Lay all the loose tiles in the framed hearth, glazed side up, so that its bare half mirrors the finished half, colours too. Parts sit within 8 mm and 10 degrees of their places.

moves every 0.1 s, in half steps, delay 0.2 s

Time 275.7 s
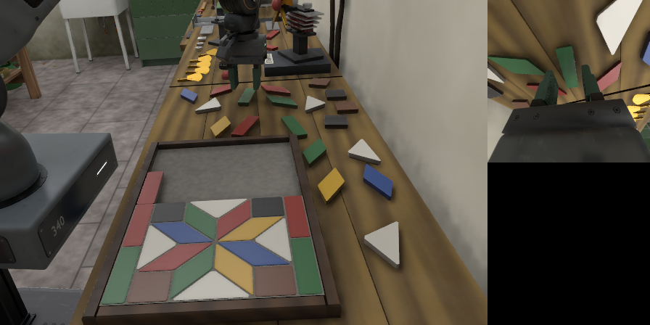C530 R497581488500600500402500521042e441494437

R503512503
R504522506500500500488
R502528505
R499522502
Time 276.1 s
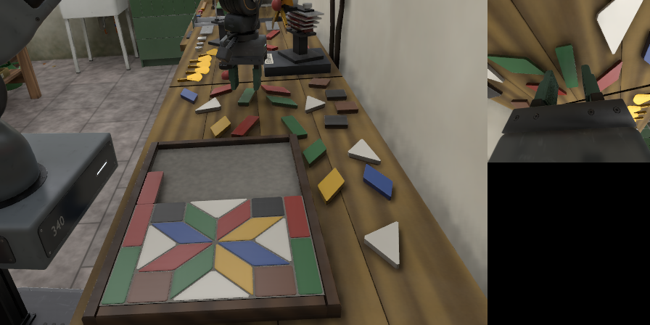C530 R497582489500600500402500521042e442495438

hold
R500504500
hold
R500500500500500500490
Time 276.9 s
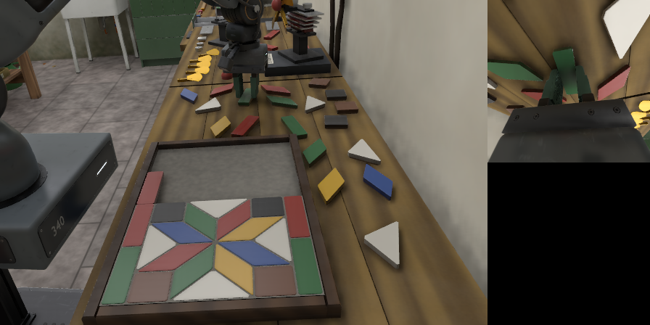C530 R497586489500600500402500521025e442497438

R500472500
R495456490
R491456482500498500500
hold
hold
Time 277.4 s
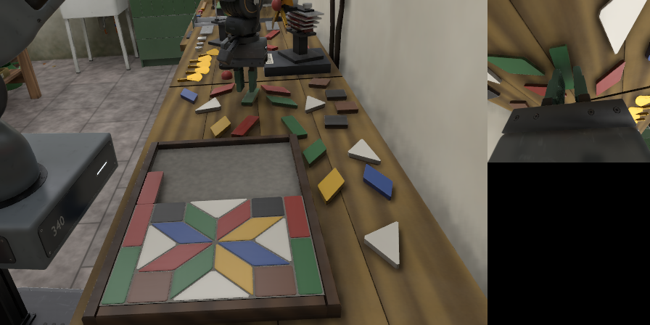C530 R497581489500600500402500521018e441494437

R500502500499500502500
hold
hold
R510510508500502500521
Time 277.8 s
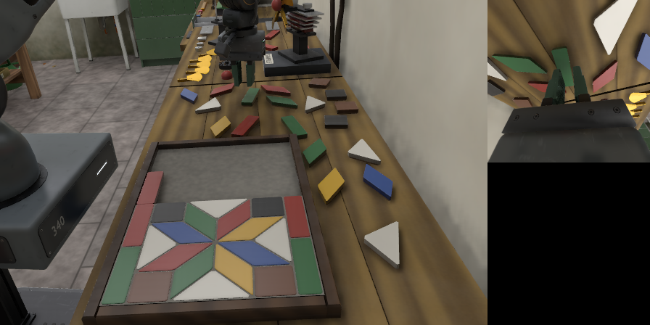C530 R496578487500600500402500521018e440492435

R519520513501502498500
R516518510
hold
hold
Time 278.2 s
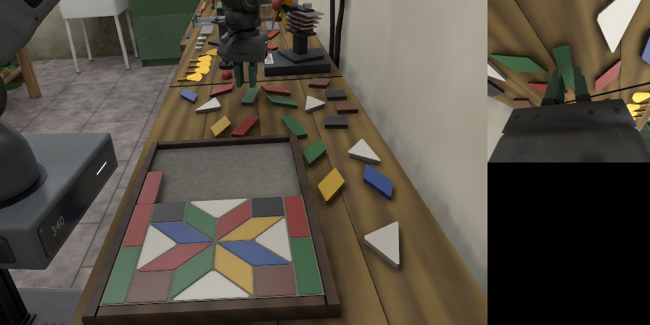C530 R498580488500600500402500521023e441494437

hold
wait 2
R501512503500502500500
R503526503500502500493
R503530503
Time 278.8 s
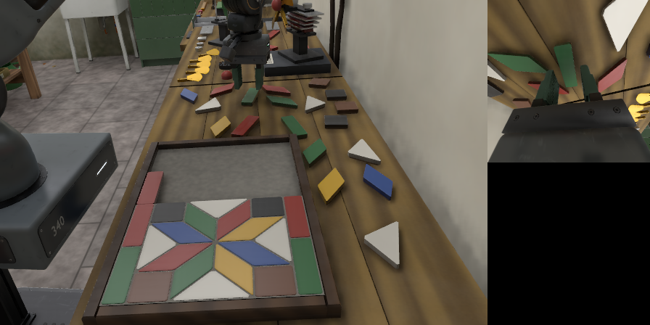C530 R498581489501600500402500521039e442495437

R500522500
R500512500
hold
R500500500
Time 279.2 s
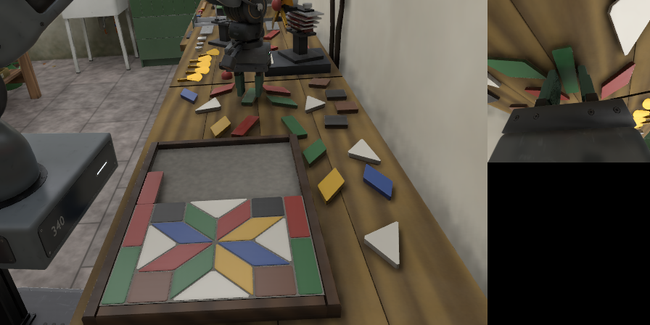C530 R499586489500600500403500522032e443497438

R498498499500500500487
hold
R500500500
hold
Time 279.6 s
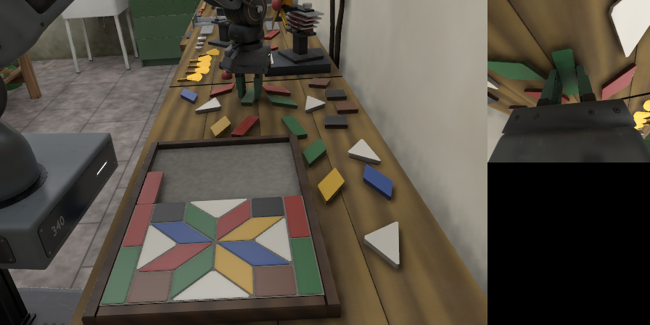C530 R499586489501600500403500522026e443498438

R501496498500500500493
R501480498
R499462497
R493448485499498502500
R482448466499496504500
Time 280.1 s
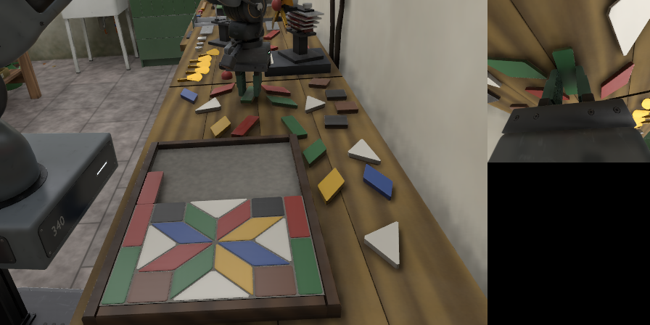C530 R499584489501600500403500522025e443497438

R471464443501494504500
R460486427500494506500
R453496414499492508500
R450498407499492508500
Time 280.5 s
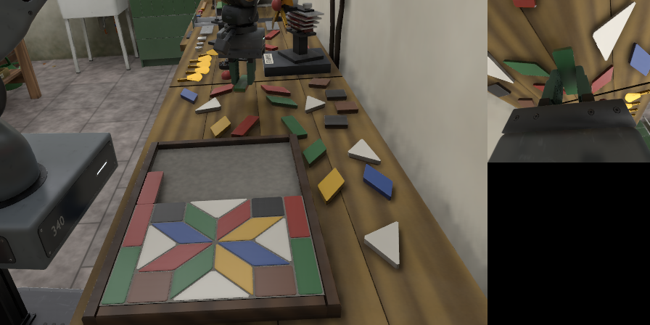C530 R493575478498600500402498519025e437486430

R449498402500492506500
R449498402500492506500
R448496404499492508500
R448498404499492508500
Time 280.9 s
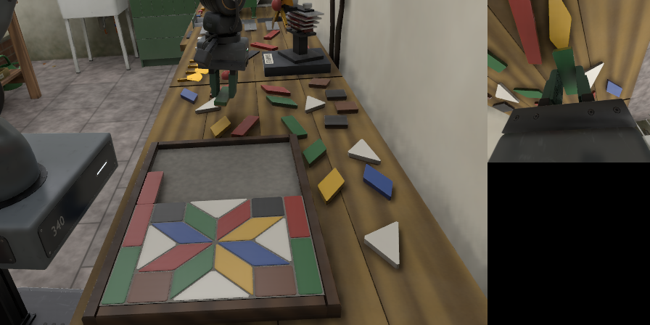C530 R484575461494600500401494514025e432478422

R448498404500492506500
R449498402500492506500
R448498404500492506500
R450500407501492509500
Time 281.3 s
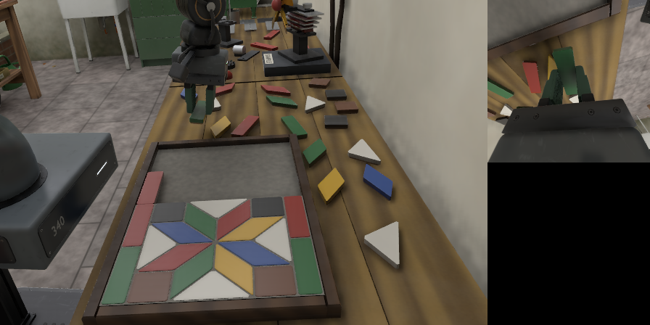C530 R474575441489599500401489508025e424471411

R454508412501492509500
R461516423500494506500
R470518441498494506500
R477516456501494504500
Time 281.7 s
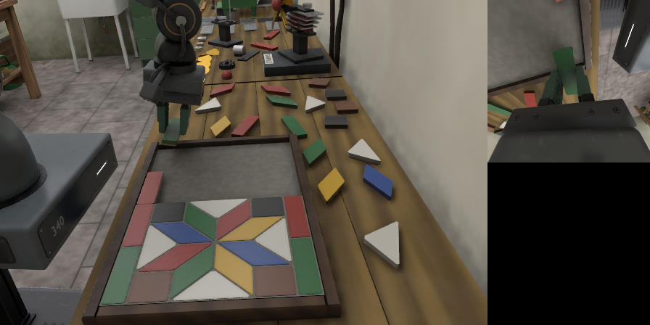C530 R464576422484599501401484502025e417467403

R489508477501496503504
R496502492499500502500
hold
hold
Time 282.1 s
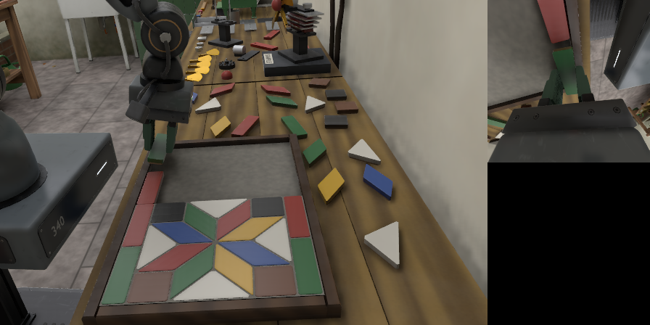C530 R460579414481598500402481499025e415466400

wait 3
R500502500
R500508500501498503500
R498510499
R498512499501498503500
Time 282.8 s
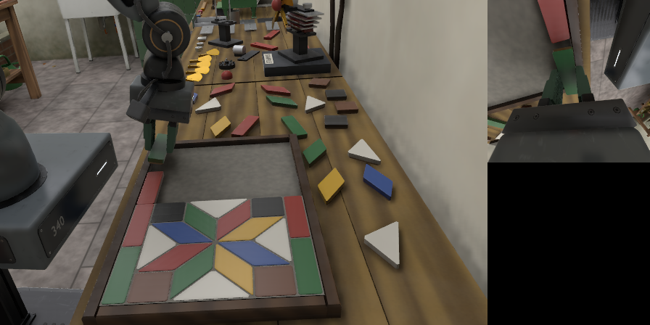C530 R460579414480598500402480499025e417467400

R498510499
R500512500
R500510500
R498510499
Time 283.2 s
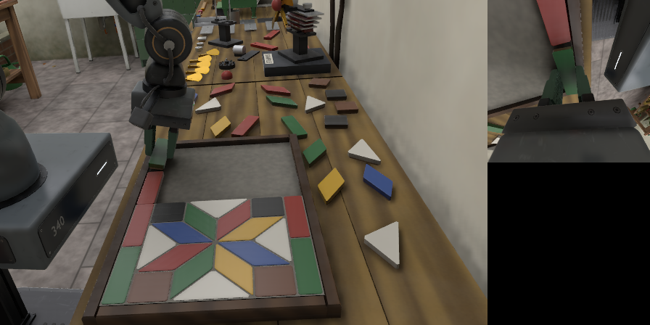C530 R460581414479598500402479498025e418467401

R498508499500500500510
R498506499500500500504
hold
hold
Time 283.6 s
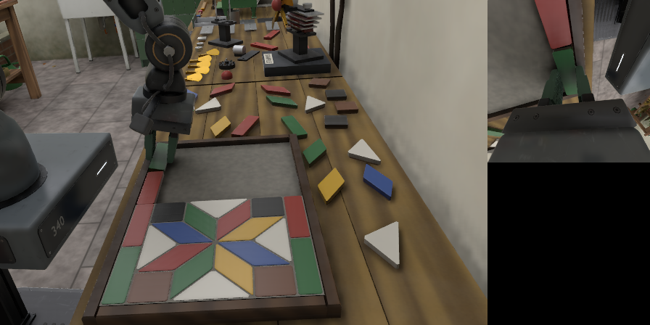C530 R459584414479598500402479498025e420468401

hold
hold
hold
hold
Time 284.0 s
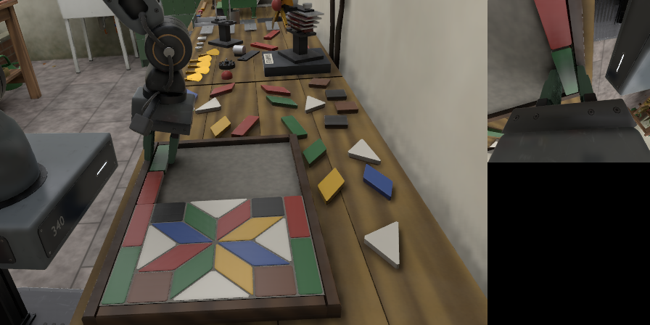C530 R459584414479598500402479498029e420468401

R500486500
R501470503500502500529
R506462519499506497500
R512466540498512495500
R520480564496518492500
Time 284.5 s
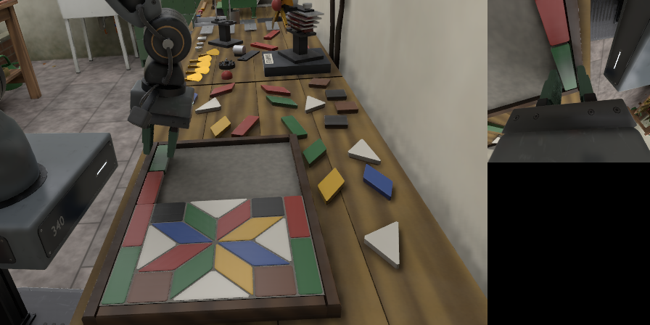C530 R459580415479598500402479499029e418467401

R526492583497520490500
R529502599497522490500
R531504606497524490500
R534504611497524490500
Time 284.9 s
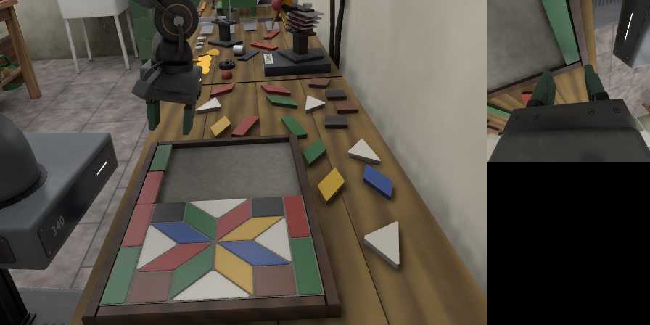C530 R464576429485599500402485512055e416467404

R534504611497522490500
R534504611499522491500
R533504608499524489500
R529510599499524489500
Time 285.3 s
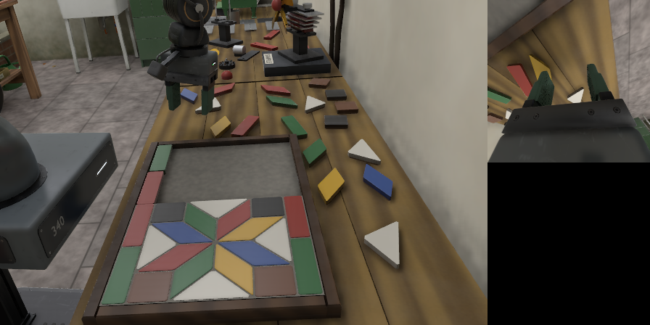C530 R470577452492600499404492528058e422471414

R527516588501522490500
R523520569501520492500
R517518548501516492500
R509512524
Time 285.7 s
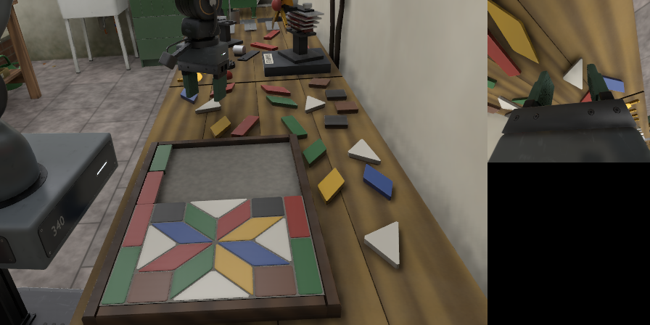C530 R476579473499600500411499545058e429478427

hold
R500500500
hold
R500502500
R502512501
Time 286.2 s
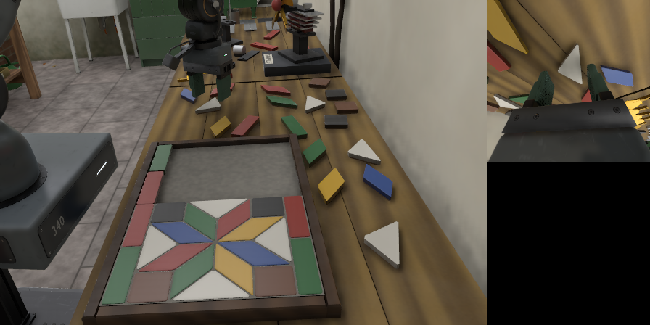C530 R477581477501600500413501548058e429480429

R501524503502500501488
R501528503
R500522500
R500512500
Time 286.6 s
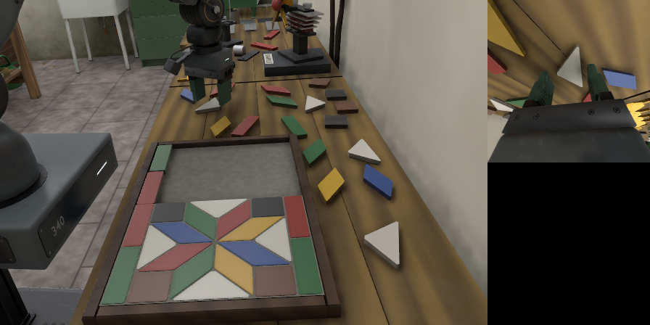C530 R477585477501600501412500548058e431482430

hold
R500500500
R500500500500500500489
hold
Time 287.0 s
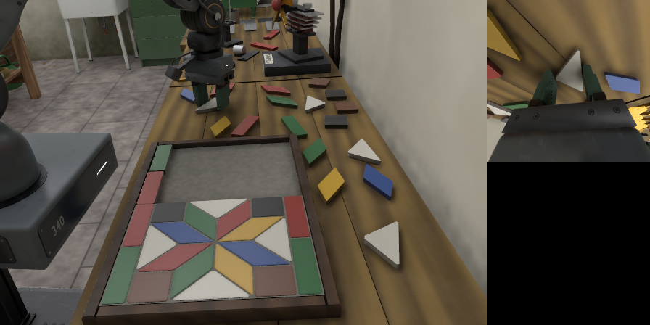C530 R478586477501600501413500548046e432482431

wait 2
R498496499500500500493
R500480500500500500504
R499462496
R498448480499496502500
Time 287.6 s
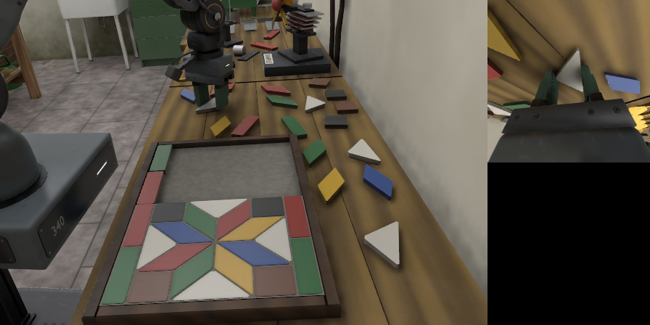C530 R477586477501600501413500548041e431482430

R495446460499490504500
R492464436501484504500
R491486415501482504500
R488498399499482504500
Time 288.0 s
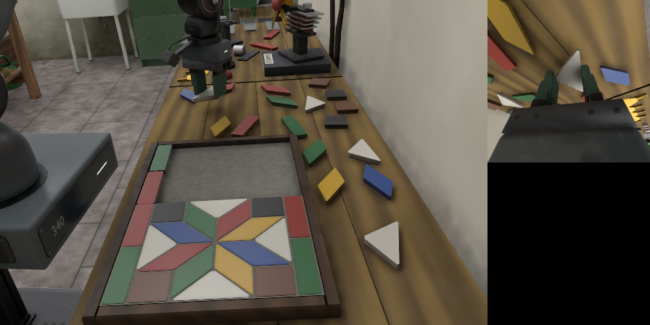C530 R477576472499600501410499544041e427476423

R486498392499480504500
R485498389501480504500
R487498390501480504500
R487498390501480504500
